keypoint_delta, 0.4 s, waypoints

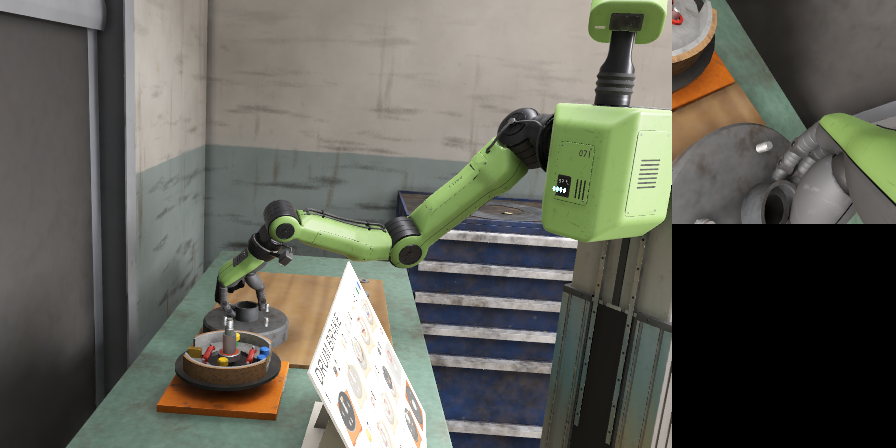R -172 489 1282, 10 94 32, -98 15 -15, 44, tips 15 6 125, 24 66 125, 6 65 126, -10 43 56. Base. Camera 1380, 1 22 97, 100 -6 0

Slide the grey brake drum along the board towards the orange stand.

R500504500486502497518498502t503541491i497482493m500481491r500500501
